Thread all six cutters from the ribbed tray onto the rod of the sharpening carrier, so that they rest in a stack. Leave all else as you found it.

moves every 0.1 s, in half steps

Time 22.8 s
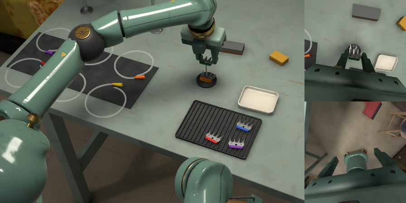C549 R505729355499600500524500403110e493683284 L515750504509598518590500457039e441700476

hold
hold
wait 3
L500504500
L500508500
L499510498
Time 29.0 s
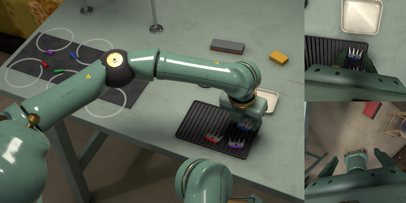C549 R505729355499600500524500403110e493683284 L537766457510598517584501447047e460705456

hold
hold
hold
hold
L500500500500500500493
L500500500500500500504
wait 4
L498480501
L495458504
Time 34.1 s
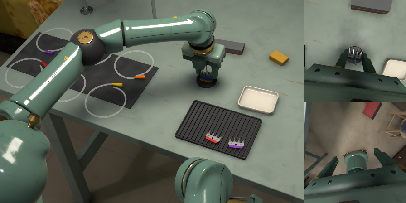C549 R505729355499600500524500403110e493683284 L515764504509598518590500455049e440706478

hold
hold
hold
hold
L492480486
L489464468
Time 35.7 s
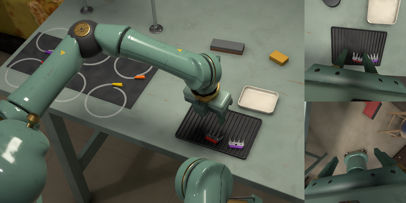C549 R505729355499600500524500403110e493683284 L515757454512598517582500442047e442695473

L501526449498508501500
L500526477498506501500
L501516494
L499506498499502498500
hold
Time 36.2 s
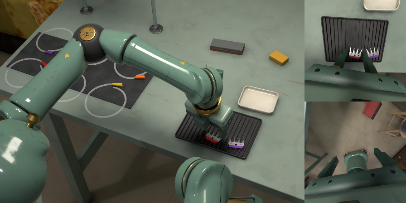C549 R505729355499600500524500403110e493683284 L515762449512598516580500439047e445697472

hold
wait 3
L499508498
L500518497500498503500
L500520497
L502516499500500500500
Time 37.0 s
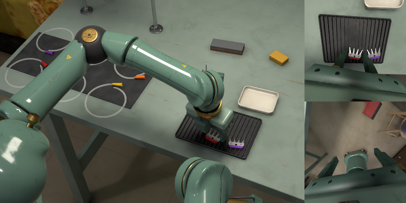C549 R505729355499600500524500403110e493683284 L515765449511598515580501440047e446698471

hold
L497502500
hold
hold
L500500500500500500486
hold
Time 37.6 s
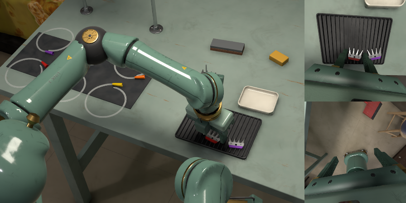C549 R505729355499600500524500403110e493683284 L515766448511598516580500440045e446699471

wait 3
L497500500500500500493
L497500500500500500504
hold
L500500500
hold
hold
L498480501
L499456506500498500500
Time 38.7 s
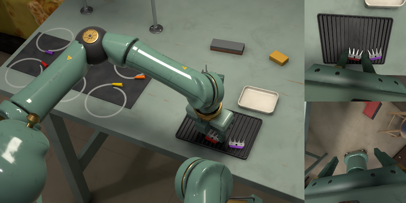C549 R505729355499600500524500403110e493683284 L515765449511598516580501440039e445698471

L499430526499494498500
L497420552500492500500
L496436581500492500500
L498462602500492500500
L499482611502490499500
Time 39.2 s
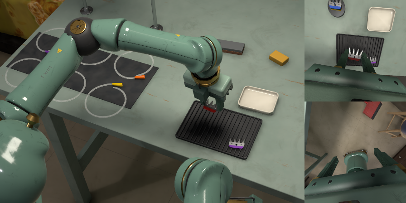C549 R505729355499600500524500403110e493683284 L515749464510598516583500445039e440693475

L499490614502490499500
L499490614502492499500
L499490614502492499500e498508504
L498496607502490499500
L499500594503492498500
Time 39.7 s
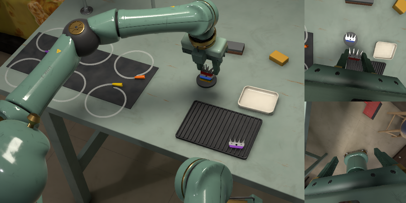C549 R505729355499600500524500403110e493683284 L515748491509598516587500451039e438697477

L498508567503494500500
L499512541503496500500
L501510517
hold
hold
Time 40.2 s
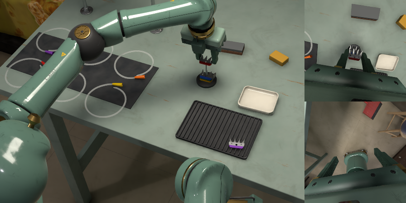C549 R505729355499600500524500403110e493683284 L515750504509598518589500455039e441700476

hold
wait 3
L499502498499498498500
L499508498
L499512498
L499510498
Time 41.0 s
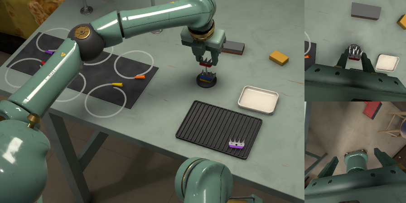C549 R505729355499600500524500403110e493683284 L515751504509598517590500456039e440700476

hold
hold
hold
L500516500
L500534500
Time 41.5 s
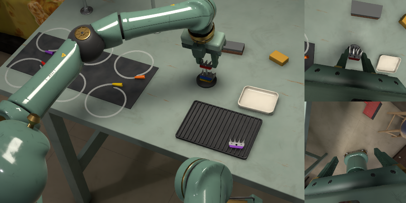C549 R505729355499600500524500403110e493683284 L515753504509598517590500456039e440701477

L497546500
L497544500
L497534500
L500518500
L500506500
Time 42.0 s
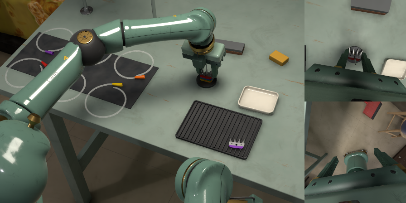C549 R505729355499600500524500403110e493683284 L515764504509598517590500455039e440706478

hold
L499498498
hold
L499498498500500500510
L499498498500500500508
hold
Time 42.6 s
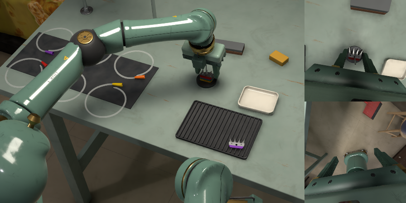C549 R505729355499600500524500403110e493683284 L515764504509598517590500455047e440706478

hold
L498498501
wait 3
L496478488
L493456475
L498446448500496500500e495462496
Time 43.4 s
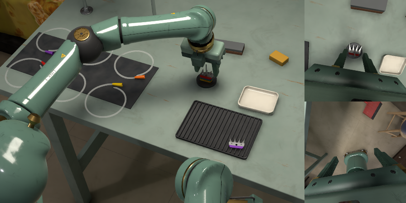C549 R505729355499600500524500403110e493683284 L515758500509598517590499456047e439704478

L506454425500494500500
L515474408501492502500
L522492403500490500500
L526502402498488501500
L528504401498490501500
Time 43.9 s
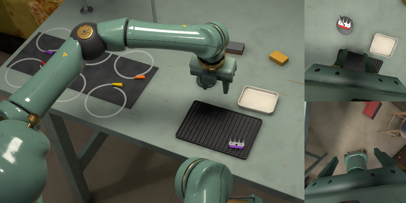C549 R505729355499600500524500403110e493683284 L519754479508598519593500463047e443697473

L528504401500490500500
L526502402500490500500
L526502402500490500500e541486448
L526504402499490498500e542488446
L523512412499490498500e540494447
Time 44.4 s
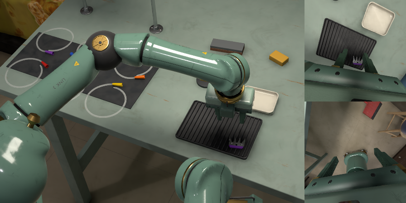C549 R505729355499600500524500403110e493683284 L527755451506598520596500473047e454694461

L519522425498490501500e530506454
L512528453500492500500
L506528478499494498500
L501518494
hold
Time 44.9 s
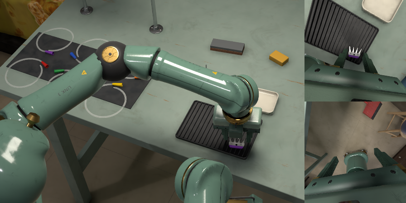C549 R505729355499600500524500403110e493683284 L530762442504598519598500478047e459696454

hold
hold
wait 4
L498510501
L497522502500502503500
L497524502
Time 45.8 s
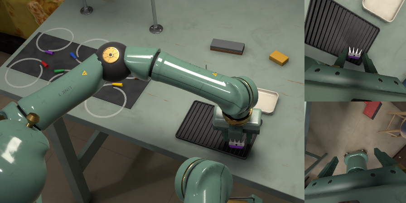C549 R505729355499600500524500403110e493683284 L529764443504598519598500478047e459698454

L498516501
L499506498
L499502498
hold
hold
L498500501500500500486
